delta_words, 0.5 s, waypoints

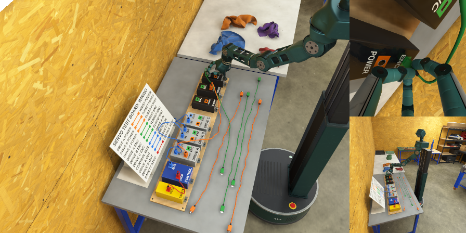R 149 1462 1514, -66 71 24, -68 -70 21, 9, tips 0 6 140, 15 9 152, -13 7 151. Base. Camera 1556, -4 78 62, 100 5 0

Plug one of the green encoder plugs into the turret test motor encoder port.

R near 1 tipnear 1 tipright 1 open 1t500499500i502501500m498501500 B500500500
